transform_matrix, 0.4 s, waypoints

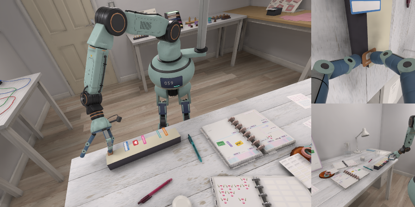R 554 -298 797, 64 29 -71, 77 -27 58, 81, tips 0 -12 147, 18 10 147, -98 56 127. Base. Camera 942 23 1353, -78 -14 -62, -6 99 -14
matrix: 0.024 0.765 0.643 0.554 0.918 -0.272 0.289 -0.298 0.396 0.584 -0.709 0.797; gripper: 0.081; thumb: 0.000 -0.012 0.147; index: 0.018 0.010 0.147; middle: -0.098 0.056 0.127
base: 0.000 0.000 0.000

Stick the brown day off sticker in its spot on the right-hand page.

matrix: 0.024 0.765 0.644 0.556 0.918 -0.272 0.289 -0.297 0.396 0.585 -0.708 0.828; thumb: 0.000 -0.013 0.147; middle: -0.097 0.056 0.127
